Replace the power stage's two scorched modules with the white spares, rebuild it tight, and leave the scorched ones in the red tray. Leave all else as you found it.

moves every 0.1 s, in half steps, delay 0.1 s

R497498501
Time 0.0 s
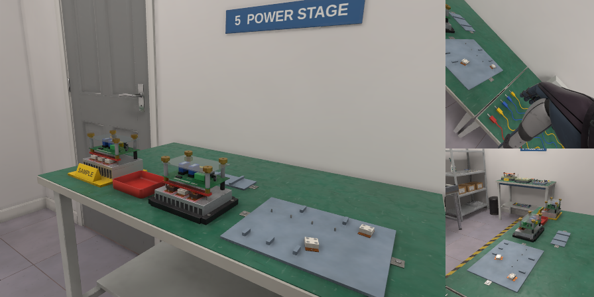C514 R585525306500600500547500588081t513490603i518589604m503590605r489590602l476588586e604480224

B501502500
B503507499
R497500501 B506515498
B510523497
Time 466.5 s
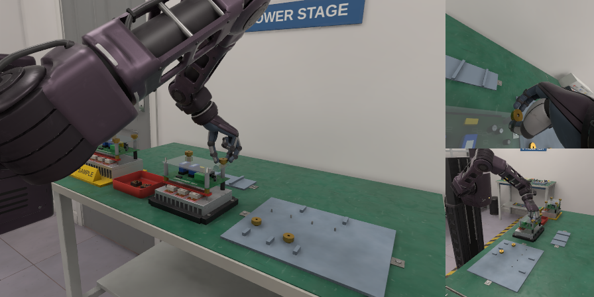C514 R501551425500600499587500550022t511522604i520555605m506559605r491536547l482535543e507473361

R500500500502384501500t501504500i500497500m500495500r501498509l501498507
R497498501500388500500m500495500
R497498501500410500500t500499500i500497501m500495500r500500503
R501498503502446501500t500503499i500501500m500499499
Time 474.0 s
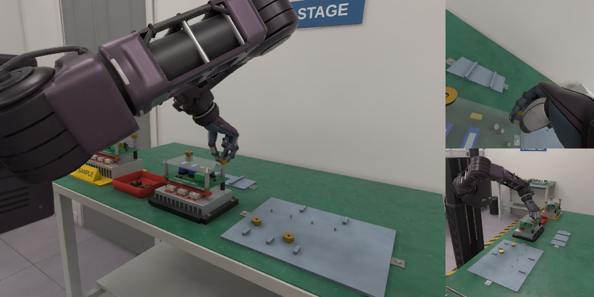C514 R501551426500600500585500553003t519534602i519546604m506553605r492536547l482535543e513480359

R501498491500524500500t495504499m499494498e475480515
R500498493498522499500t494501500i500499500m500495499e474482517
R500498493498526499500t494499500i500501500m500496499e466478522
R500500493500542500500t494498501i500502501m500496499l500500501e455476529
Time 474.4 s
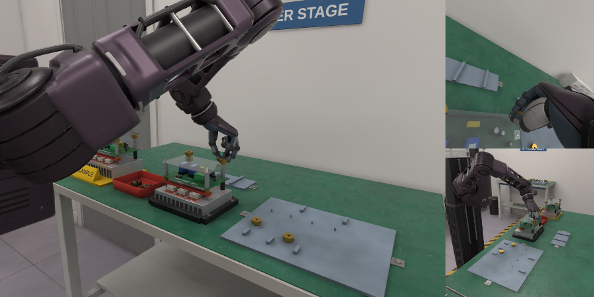C514 R501551426500600500592500539003t519534603i519546604m506554605r492536547l482535543e508476362

R500500493500556500500t494497501m499497499r499500502l500499502
R498500492500564500500t494497501i500502501r500499503l501499503e460498539
R498500492498558499500r500499503e462502536
R497500494498536499500t495498500m500496499r500499503l501499502
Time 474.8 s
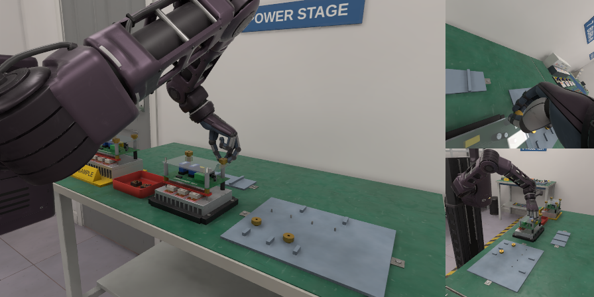C514 R502550426500600501600500503009t518531604i519549605m505555606r492535550l482534545e500473368

Ri500501500m500497499l500499502
Rr500500502
Rt496499500l500500502
R496500495500500500500t496501500i500498499r500500501l500500501
R496500495500502500500t498501500i500499500m500498500
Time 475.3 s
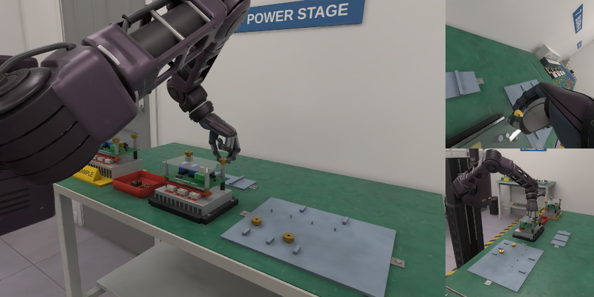C514 R502550426501600500600499492012t517529604i520551605m505555606r492534552l482533547e497473371

Rt501500500i500501500m500501500r500500499l500500499
R497500498499474502500t500498500i500503500m500502500
R498502499497428501500t499495500i500505500m500504500e530484462
R498500499500392500500t497493500i500507500m500505499r500500501l500500501
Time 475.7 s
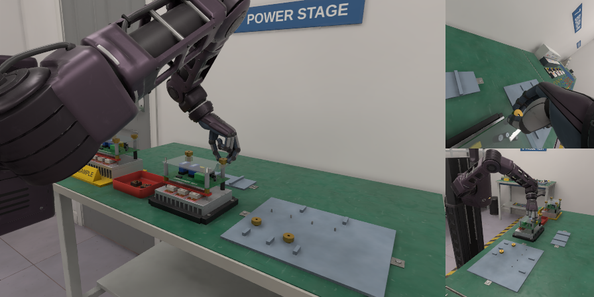C514 R501550426500600500600500495014t519528604i520552605m505557606r492534552l482533547e497473371

R497500498500378500500t496494500m500502499r500500502e588518417
R497500498499376502500t496496500i500503500m500499499e614562405
R499500497500376500500r500500502l501500501
R501498498500382500500l501500501
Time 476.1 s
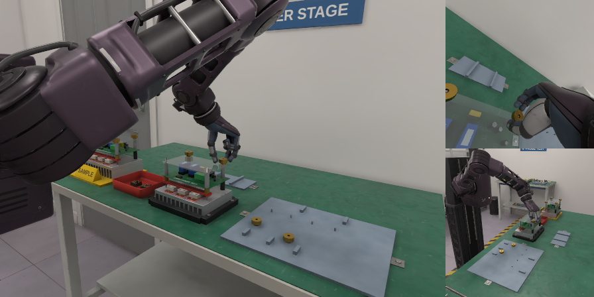C514 R501551425500600500582500558025t515522604i520558605m505560605r492534553l482533548e512476357

R497498501500390500500l500500501
R496500502500400500500t499500500r500499501l500500501
R499500502502408501500e531548467
R499498502502410501500e535578476
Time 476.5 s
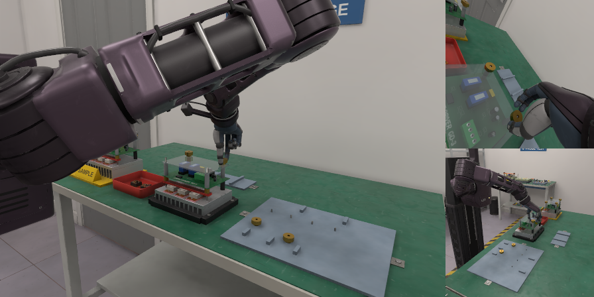C514 R501551425501600499510501599026t513521604i520559605m505559605r492534555l482533550e523483344

R500498500500408500500e534606490
R500500500500396500500e521612515
R500500500499386502500t499500500i500495500m500495500
R497500501499380502500
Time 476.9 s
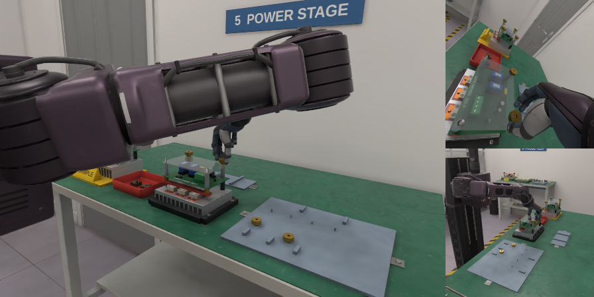C514 R502550425501600499449501586026t513520604i520559605m505559605r492533556l482533550e528501342

R496498500502388501500i500494500m500495500e471524576
R494498499502428501500t500503500i500499500m500499500
R497498498501468498500t500501500i500499500m500499500
Rt500505500i500499500m500498500e497490505
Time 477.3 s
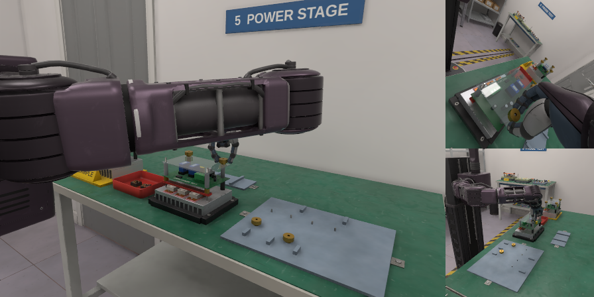C514 R501551426499600500406500534021t513520604i520553606m505553605r492533556l482533550e524508354

R498500499t500505500i500498500
Rt500505500
Rt500505499i499496499m500498499
Rt501513496i499493497m499495497r500500498l500500498
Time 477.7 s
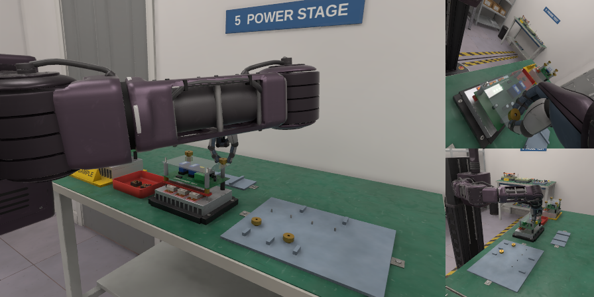C514 R502551425500600500405500531017t513523605i520552606m505551605r492533556l482533550e524507355

R497500501500532500500t502519493i498490496m499492496l501500498
R497500501500578500500r500500497
R496498500501608498500t502519493i498490497m500496499l501500498e526466425
R496498500501612498500t504515495i499492497m500497499r500500498e514444436
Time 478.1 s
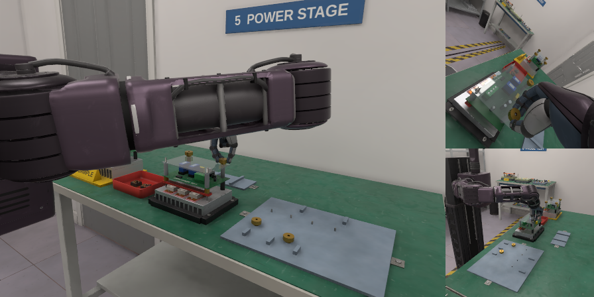C514 R502551425501600499420501560012t510525604i520551605m505548603r492533553l483533548e526506350

R495498501502604501500t507514496r500500498l500500498e499426458
R495496501502598501500t510512497i499493498r500500498l500500498
R492498498502592501500t512512497m500499499r500500498e486442492
R490498497500594500500t513512497m500499500r500500498l500500498e493484508
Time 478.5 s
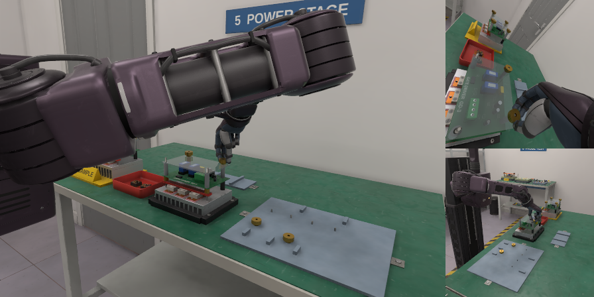C514 R502551426501600499477501597009t505527603i520549605m505547603r492533551l482533545e527493341

R489498498500602500500t509512497i498493498m500496499r500500498l500501498e492500525
R490498501501612498500t510508499i498494499m500497500r500501498e481494547
R492496502501620498500t510505500i499495499m500498500e464474569
R492498502501622498500t511503501i499496499l500501500e436444588
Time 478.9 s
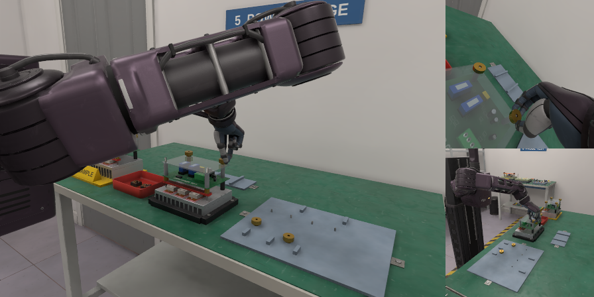C514 R502551425500600499545501589008t502529602i520550605m505549605r492534548l482534543e525490345

R490498501499624497500t511500501i499497499m500499499r499502500e405418597
R490498501499612497500i499498499m500499499r499501501l500500501e392418592
R497498501501476498500t510500501i499498499r500500502l500499502e525522478
Rt506502500i499498499r500500502l500499502
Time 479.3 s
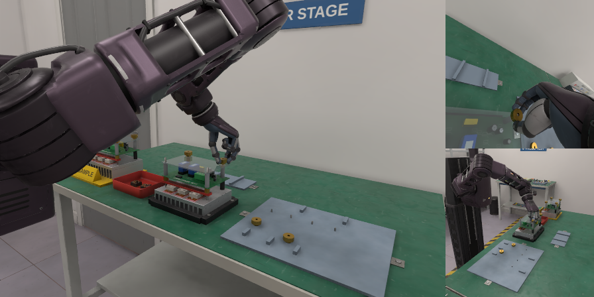C514 R501551426500600500593500537014t508526604i520551606m505554606r491535549l482534544e510477362

Ri500500501r500500502l500500502
Ri500499500
hold
Rt499503499m500498499
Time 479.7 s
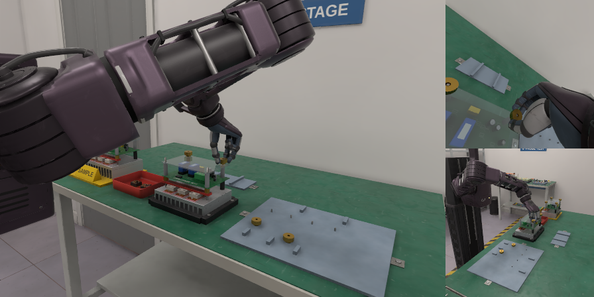C514 R502551425499600501576500565015t512524604i520551606m505552605r492535551l482534546e518484355

R498498499500502500500t500501500i500500501m500499500
R498498499498496499500t501499500i500502500m500501500
R498500499498468499500t500497500i500504500m500503500
R498500499500438500500t500495500i500507500m500506500
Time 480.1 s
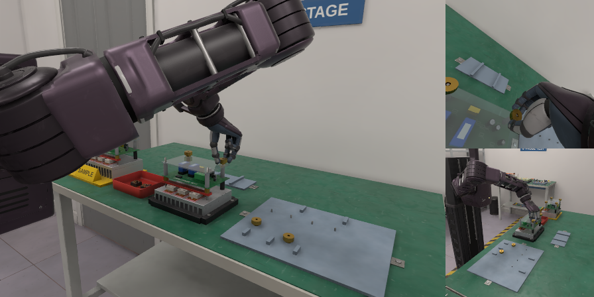C514 R502551425500600500575500566018t513522605i520552606m505553606r492535551l482534546e518484355

R498500499502422501500i500507500r500500502l500500501e531512444
R498498499502418501500t500505500i499497499m501499500r500499504l501499504
R497498501500416500500t500509499i499491499m500494499l501499503
R497498501501422498500t501516496i499488497m500491497r500499500l501500500
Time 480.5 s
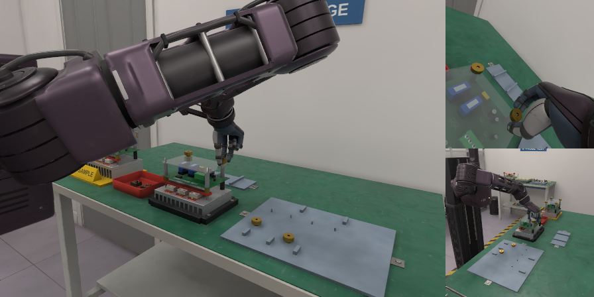C514 R502551425499600500532500595022t513521605i520555606m505556606r492534554l482533549e523486346

R500498500501448498500t502519493i499488496m500490496r500500498l500500498
R500498500500476500500t501519493
R497498501500494500500t499519493r500500498l500500498
R497498501r500500498
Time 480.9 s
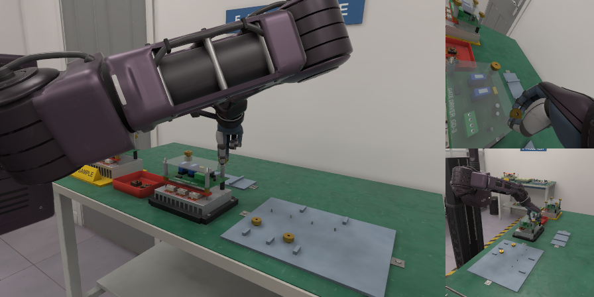C514 R502551425499600500502500600013t515525604i521551605m505551604r492534553l482533547e526489342

Rr500500498l501501498
Rr500500498
hold
R497498501500518500500t498518494r500500498l500500498
R497498501500548500500
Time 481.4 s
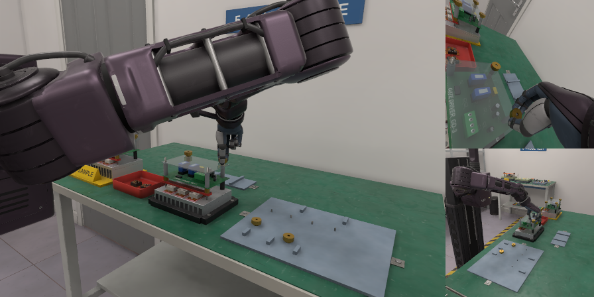C514 R502551425499600500502500600013t515525604i521551605m505551604r492534550l483534545e526489341

R497498501500570500500e481476528
R497498501500576500500t499517494m499494498r500501499l500501499
R500498500498574499500t502516494i498492497
R500498500498570499500t505513496i498494498m500495498
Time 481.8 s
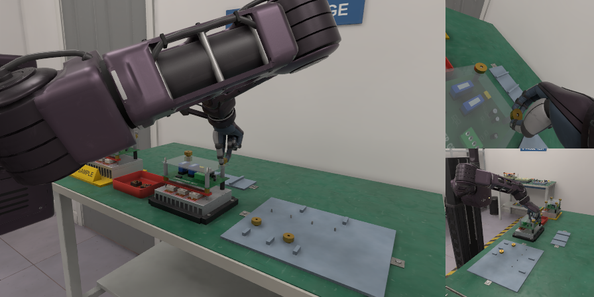C514 R501551425499600500534500594013t511525604i521550605m506552605r492534549l482534544e523486346

R502498501500568500500t507514496m500494497r500501499
R498498499500566500500t508512497m500495498e462472549
R497498501500568500500t509514496e442452554
R496498502498568499500t510515495i498493497r499501499e434448556
